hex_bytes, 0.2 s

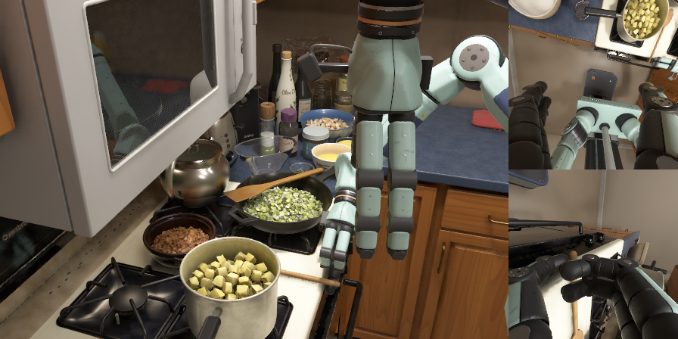R 155 711 839, -29 54 -79, -17 -84 -51, 6, tips 0 -54 172, 15 -25 119, -15 -25 119. L 127 283 483, 0 100 0, 7 0 100, 152, tips 0 92 177, 15 -91 178, -15 -91 178. Camera 743, -1 47 88, 100 1 0

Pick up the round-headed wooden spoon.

7FB7EF8AA800800800F50800800800800800800800800800800800800800800800000800800800800800800800800800
